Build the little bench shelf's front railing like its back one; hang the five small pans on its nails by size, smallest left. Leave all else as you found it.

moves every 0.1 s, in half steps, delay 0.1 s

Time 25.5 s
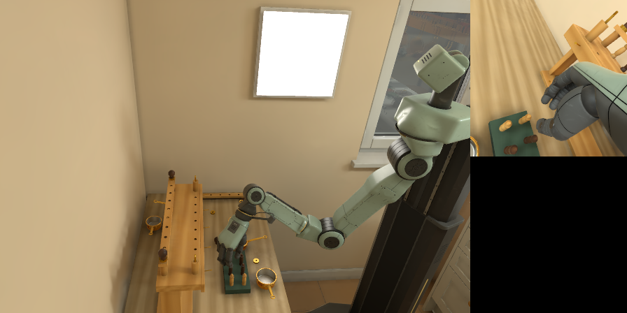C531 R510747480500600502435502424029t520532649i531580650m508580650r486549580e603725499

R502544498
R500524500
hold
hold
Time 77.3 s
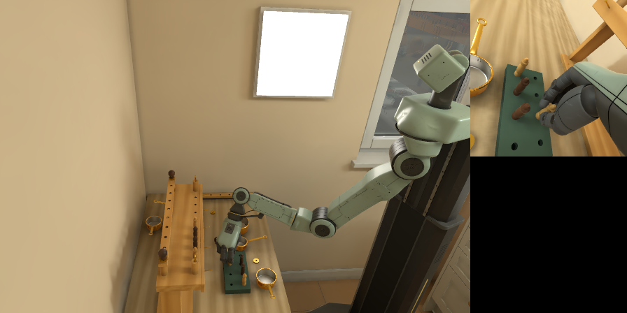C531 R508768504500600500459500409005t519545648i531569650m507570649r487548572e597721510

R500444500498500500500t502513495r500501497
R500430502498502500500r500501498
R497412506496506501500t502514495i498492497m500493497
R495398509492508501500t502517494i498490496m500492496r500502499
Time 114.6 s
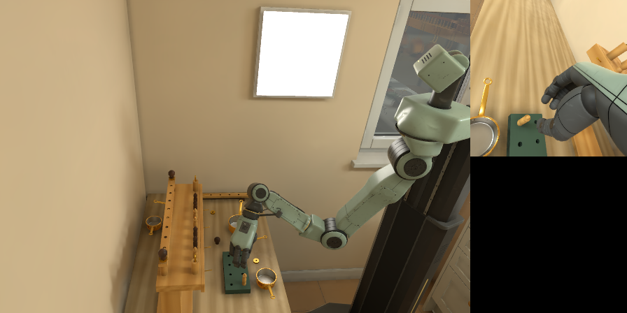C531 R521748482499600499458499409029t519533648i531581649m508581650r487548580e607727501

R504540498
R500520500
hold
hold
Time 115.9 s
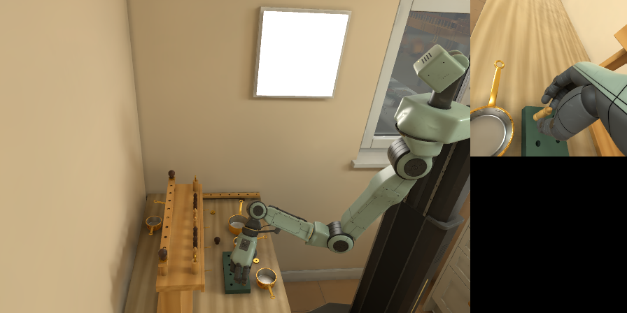C531 R522766480500600500459500409028t520533648i531580649m508580650r487548580e612729500

Rt500505500i500490500m500496500
R500500500t500503500i500496500m500496500
Rm500499500
Rt501510497i499497499m500495498r500500498
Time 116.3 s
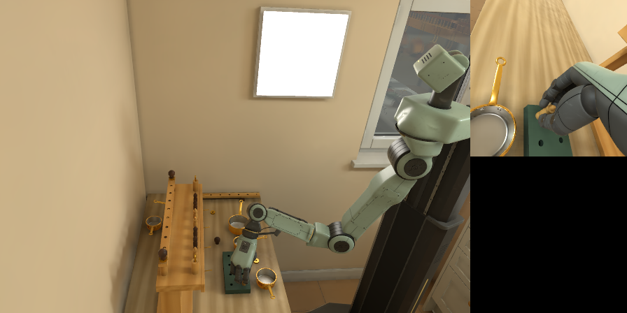C531 R522768480500600500459500409009t520542649i531569650m508571650r487548580e613730500

Rt502518494i498493497m500492496r500500496
Rt501513495i499494498m500493497
Rt501513495i499493497m500492496r500500496
Rt501516494i499492497m499491496r500500497
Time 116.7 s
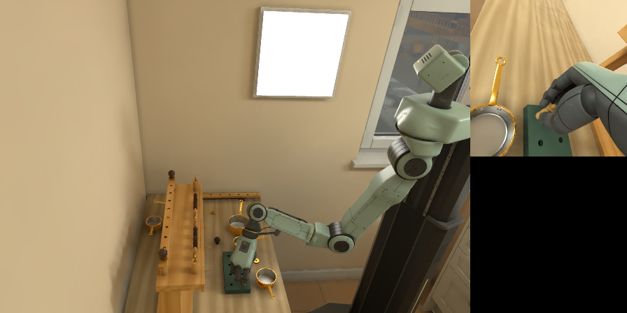C531 R522768480500600500459500409005t520545648i530569649m508570649r487548576e613730500

Rr500500497
R500496500t501518494i498492497m499490496r500501497
R500482500r500501497
R500462500r500501497
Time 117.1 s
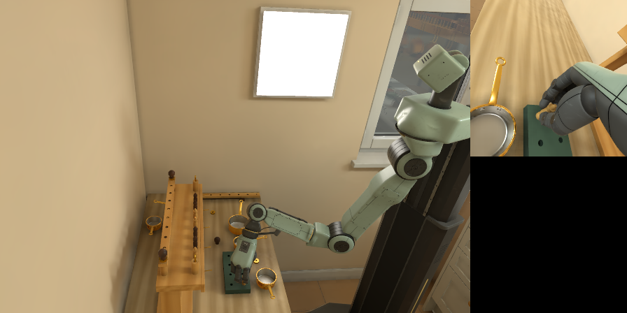C531 R522768480500600500459500409004t520545647i531568649m507570649r487549572e613729500

R497442504500502502500t502516494r500501497
R489426509498504502500t501515495m500491496
R479412523498506502500
R468404536499510504500t501516494m500490496r500502499
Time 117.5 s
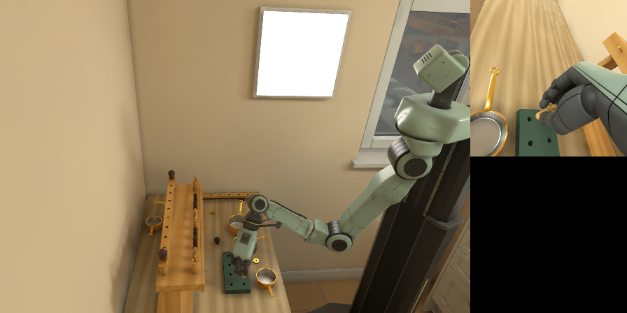C531 R521756481499600500458499409004t520545648i530568649m507570649r487550568e610728500

R460406548499514504500t502519493i498491497m500489495
R454408552501514504500t502520492i498490497
R453410559501514504500t501517493i498492497m500490495
R453414560501516504500t501512496i499494498m500492496
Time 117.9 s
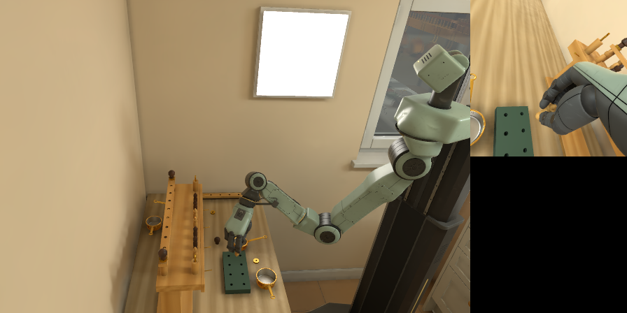C531 R513735491495600499450497414004t520545648i530568649m508570649r487552567e599722505

R456416562501516504500t501511496i499495498
R454416566502516504500
R452418569502516502500m499493497
R450422569500518500500
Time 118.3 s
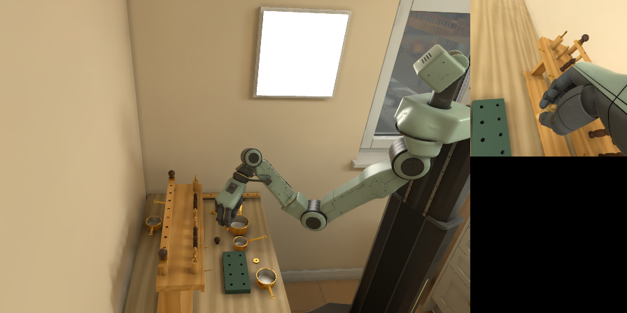C531 R502716505492600501440496420005t520545648i531568649m508569649r487552567e586712513

R445426572500518498500t501513495m500492496
R441434572502518498500t501516494i499493497m500491495
R433448575500518498500t501519493i498491497m500489495
R427464576499516496500t502523491i498490496m499488494
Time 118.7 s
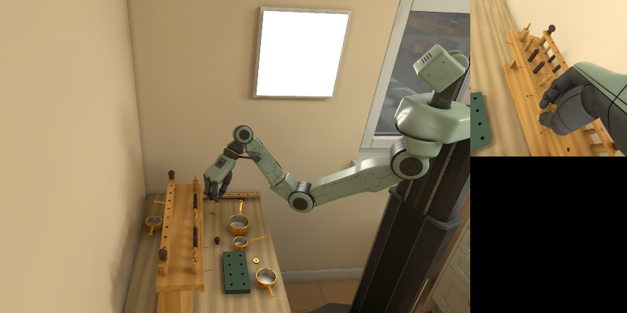C531 R490700521494600501429497429005t520545647i531568649m508569649r487552567e574697523

R431488572499514496500t502524490i498489496m499487494
R436510563499514496500t502523491
R445526556500512498500i498490496
R456540546500508500500
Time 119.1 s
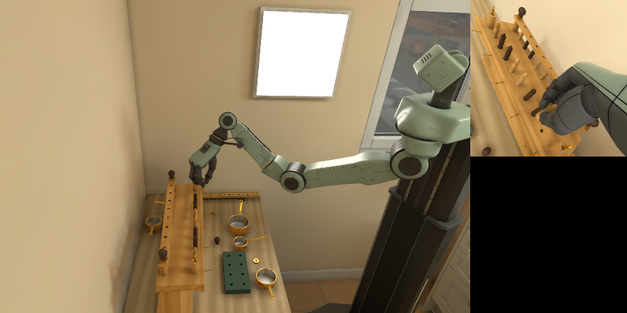C531 R475696537499600500422499438003t520546647i531567649m508569649r487552567e566680531

R470550530500506500500t501520492i497491497m499488494
R486546514
R496534502t501519493i498492497m500488495
Rt501516494i499492497m500490495
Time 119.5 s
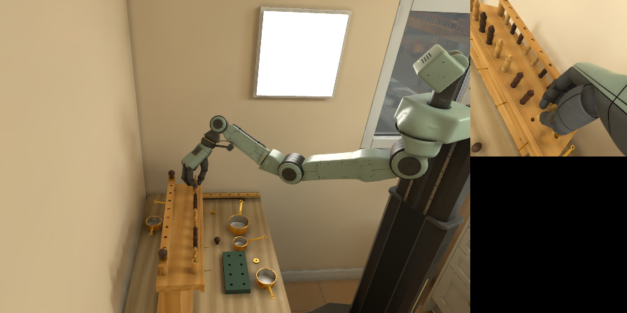C531 R469704544501600499419500441003t520546647i531568649m507569649r487552567e564674533

Rt500511497i499495498m500492497
Rt500510497
Ri499496499
R500506500498500502500m500493497
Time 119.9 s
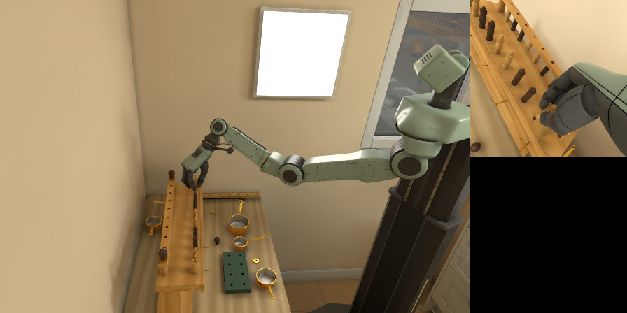C531 R468707544500600500419500441004t519545648i531567649m507569649r487552567e565676533

R502516500495500507500
R504522501495500509500t500510497i499496498
R502522502497500506500t500509497i499497498m500494497
R500520500
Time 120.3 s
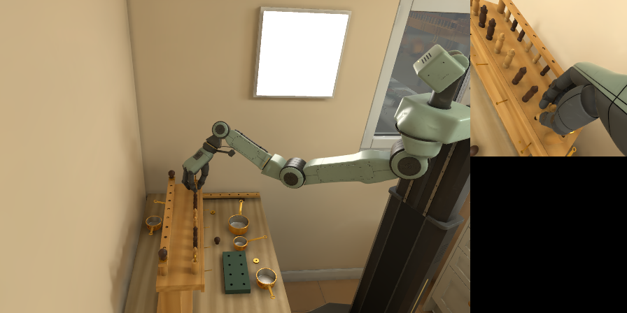C531 R469710544496600497419495442004t519545648i531567649m507569649r487552567e567680533

R500518498
R500518498t501513495i499494498m500492496
R500516498t502519493i498492497m500489495
Rt502523491i498490496m500487494
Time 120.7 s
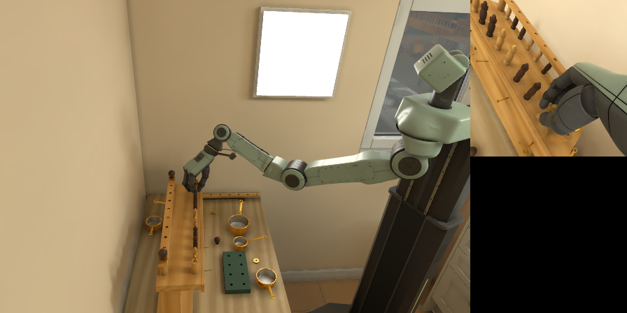C531 R469712545494600497419494442004t519545648i531568649m507569649r487552567e568681533

R500510500t502524490i498490496
hold
Rt501513496i498494499m500492497
R500506498t500501500i499500500m500499500
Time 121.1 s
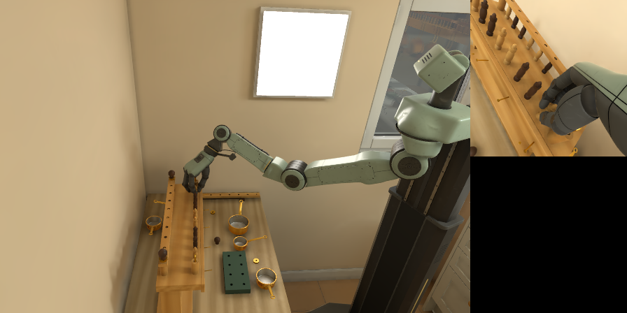C531 R469713545494600497419494442003t520546647i531567648m508570649r487552567e568682533

R500502498501500494500t500499500i500501500m499500500
R498500498508500487500m500501500
R496492497514500482500t500499499i500501499
R493474495514500482500t500499500m500501500
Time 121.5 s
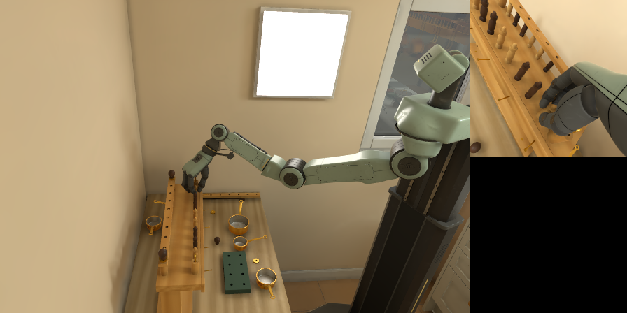C531 R469713545499600499419499442007t520544648i531569649m507571649r487552567e566679533

R495468495512500486500t500498500i500502500m500502499
R500480498507500493500m500502499
hold
Ri499500500
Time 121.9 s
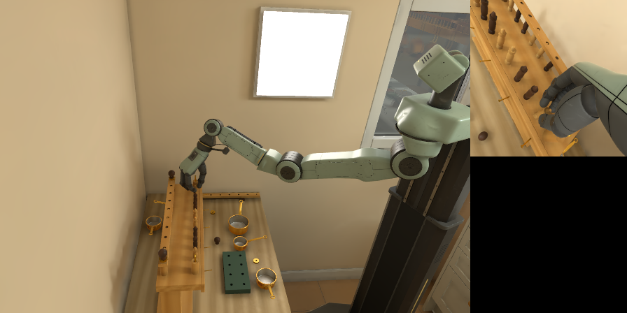C531 R468708544509599507419512442011t520542648i531571649m507573649r487552567e561670531

Ri500499500
R500492498t500500501i500501501m501499501r500496512
R500476498t500501501i500499501m501498501
R500470500t500502501i500498501m501497501
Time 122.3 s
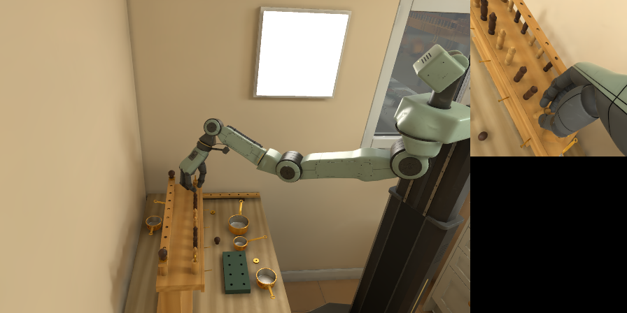C531 R468707544509599507419512442012t520541648i531571649m508573649r487549574e561670531

R502480500t500503500i500496500m500496500
Ri500499500m500499500
Rt501511497i499495499m499495498r500501498
Rt500501500i500499500m500498500r500500501
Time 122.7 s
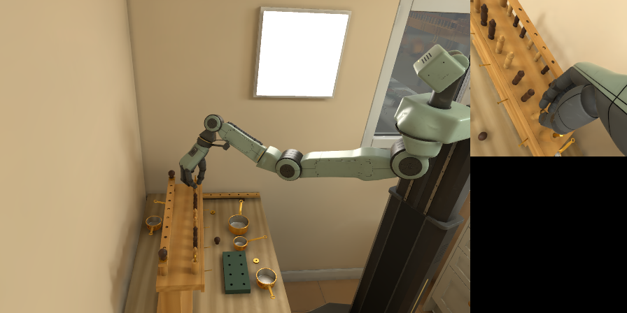C531 R468703544509599507419512442006t520544648i531569650m508570650r487548579e560668531

Rt500505498i499497499m500497499r500500499
R500506500t499495501i500501500m500501501r500500501
R500514500t499500500i500499500m500499500
R500518500t500505499i500497500m500497499r500501498
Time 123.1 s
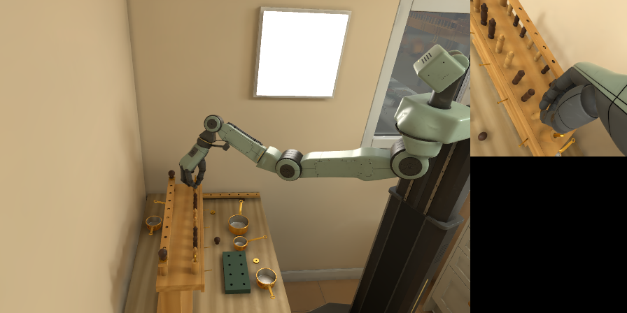C531 R468704544509599507419512442000t520547647i530566649m508567649r487548579e560668531

R500518500t501513496i499494498m500494497r500500496
R502516500t500497501i500502500m500502501r500500501
Rt500494502i500504501m500504503
Rt500493502i501504501
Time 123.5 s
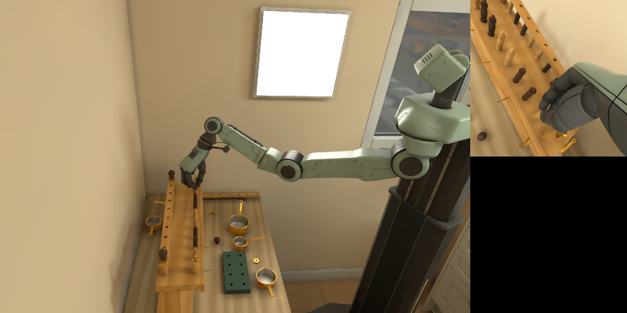C531 R468706544509599507419511442000t520549647i530564649m508565647r487549577e561670531

Rt500496501i501503501m500505504r500500501
Rt499500500i500501501m501507505
R502506502t500498500i500503500m501513505
R502496502498500498500t500495500i500506500m501518505
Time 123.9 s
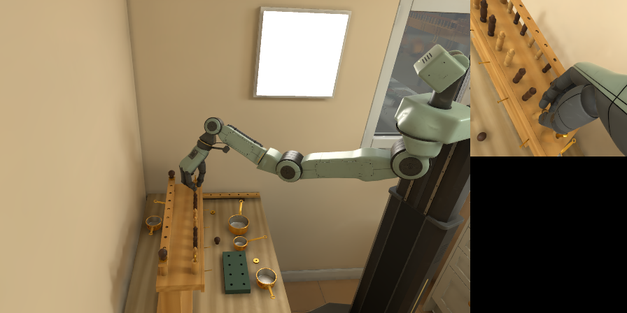C531 R468706544509599508419511442004t519543649i531569650m508563647r487549580e561670531

R502486500496500502500t500491500i500509500m500523504
R502478500493500509500t500491500i500509500m500522503
R502476502492500513500m500506499
R502478502491500511500m500495498
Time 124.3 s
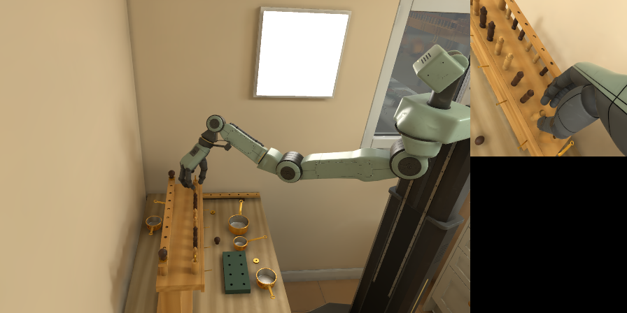C531 R468703544504600504419506442030t519534649i531578650m508588652r487549580e562671532

R502488502493500507500m500492498
R500494500
hold
hold
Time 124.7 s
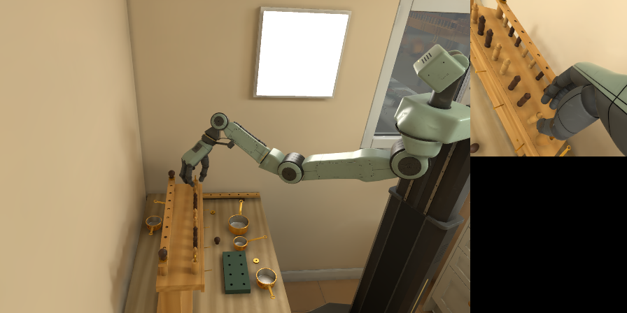C531 R468700544500600500419500442029t519532649i531580650m508581650r487549580e564673533

hold
R497484494
R492468483500502500500
R476462459498504500500
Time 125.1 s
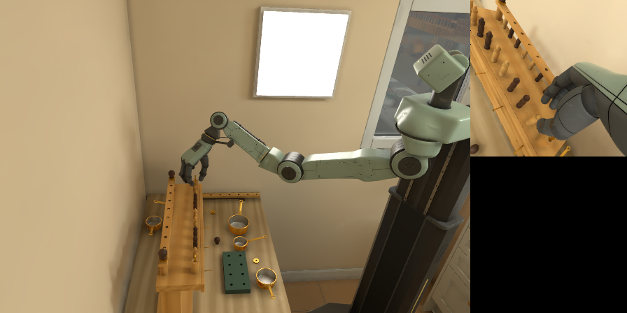C531 R468698543500600500419500442029t519532649i531580650m508581650r487549580e563673533

R463466432496508502500
R454466411494512503500
R453468399494514503500
R452470397494518503500
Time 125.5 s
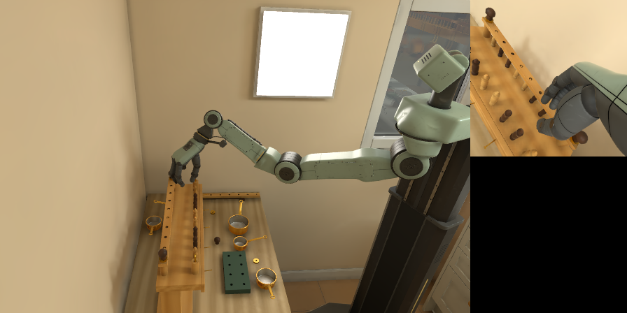C531 R459690527498600497415497448029t519532649i531580650m508581650r487549580e559669526

R454472395492522503500
R454478393490528503500
R452486393489534506500
R450496396487538512500
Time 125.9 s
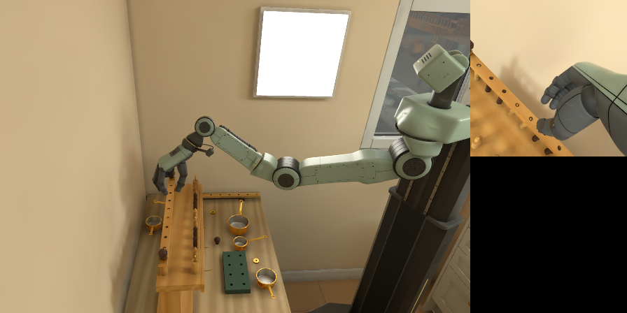C531 R448685504496599491406493465029t519532649i531580650m508581650r487549580e554666513

R451504400486538516500
R456508411486532516500
R462508426486526514500
R471508447487520512500
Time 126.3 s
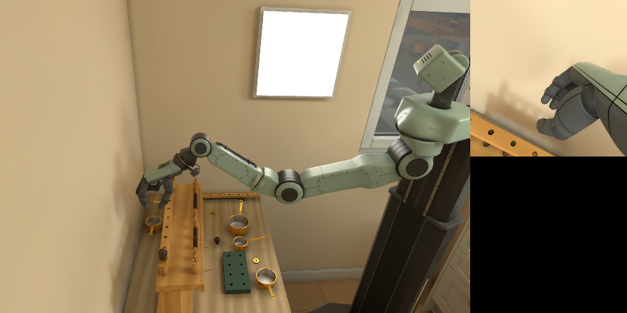C531 R438685484484597484402483489029t519532649i531580650m508581650r487549580e554671498

R480508466491514507500
R490506485495506505500
hold
hold
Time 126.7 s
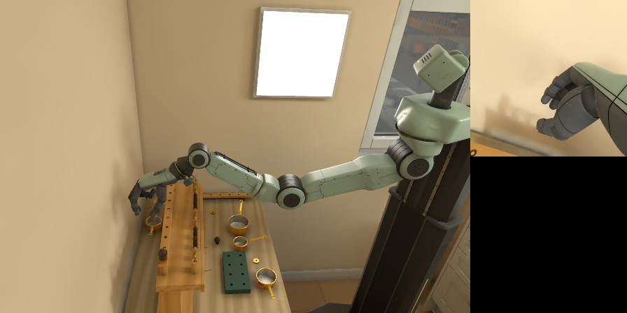C531 R433686476477595479403477502029t519532649i531580650m508581650r487549580e555673493

R500500500
B499500499
B494500493
B484500482
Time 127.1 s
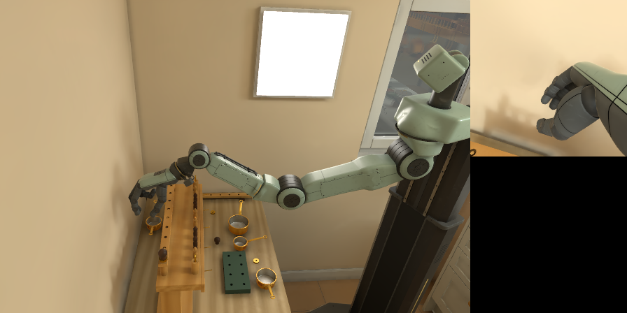C531 R433686476477595479403476502029t519532649i531580650m508581650r487549580e555673493

B472501469
R507492511 B462501457
B455502450
B450503444
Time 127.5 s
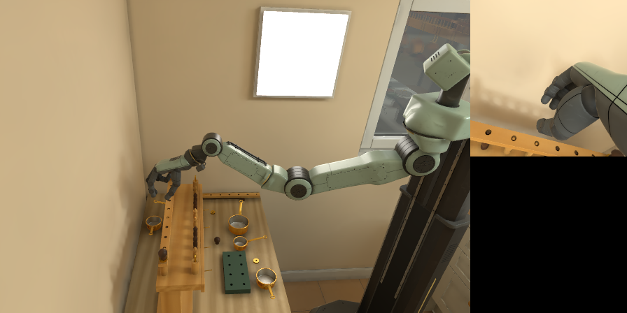C531 R444686507475595482404476512029t519532649i531580650m508581650r487549580e565673508

R502498500 B448503442
B449503445
B453502449
R500500498500502500500 B459502455
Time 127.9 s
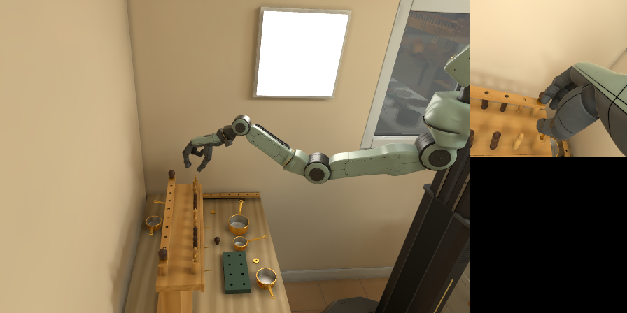C531 R470686555472595486407476529029t519532649i531580650m508581650r487549580e588673535

B466501463
B476501474
R495504495 B488501487
R493504493 B501500495
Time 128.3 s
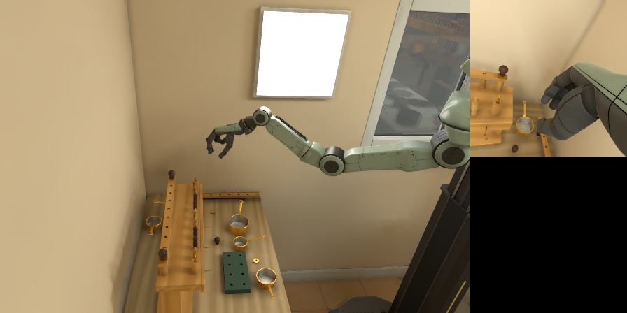C531 R488686580470595489411476539029t519532649i531580650m508581650r487549580e606673550

B513500496
B524500491
B534500486
B543500482
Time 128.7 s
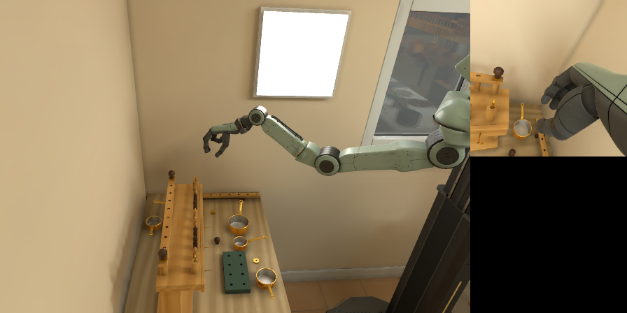C531 R482686582470595490411476540029t519532649i531580650m508581650r487549580e602673550

B550499480
R498502502 B554499478
R498502502 B556499479
B555499481
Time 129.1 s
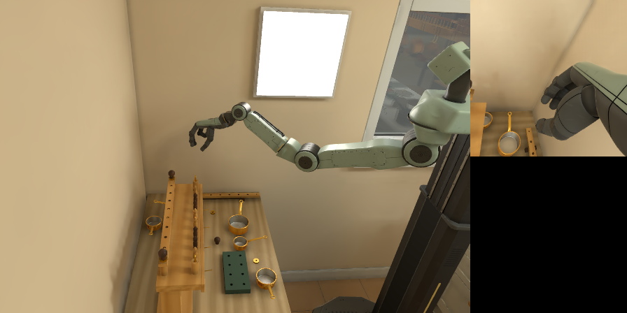C531 R466686594470595492414476545029t519532649i531580650m508581650r487549580e583673556

B551499481
R502498498 B544499484
B536500487
B526500491
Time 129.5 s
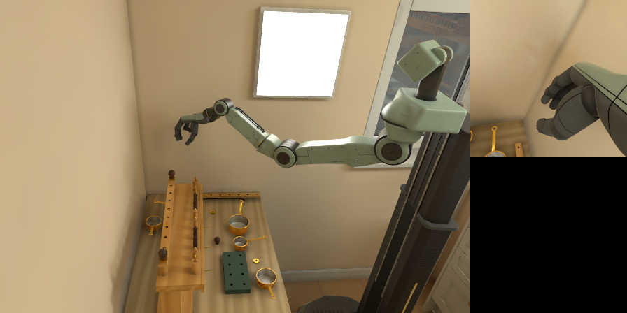C531 R448687607469595493416477550029t519532649i531580650m508581650r487549580e563673562

B515500493
hold
hold
hold
